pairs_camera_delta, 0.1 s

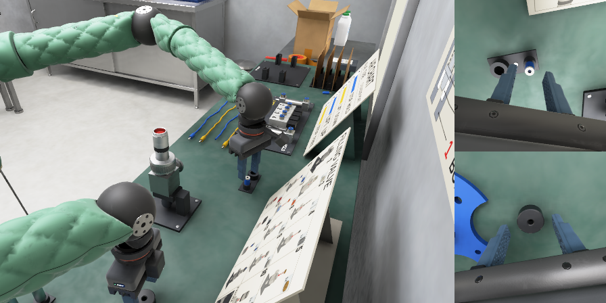R -156 262 603, -2 83 56, 21 -54 81, 61. L 57 54 883, -3 83 56, -73 36 -58, 39. Camera 1378, 3 -83 -56

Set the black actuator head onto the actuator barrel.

R: position x=+0 y=+12 z=+10 | L: position x=+0 y=+0 z=+0 rotation rx=-0.1 ry=+0.0 rz=+0.1
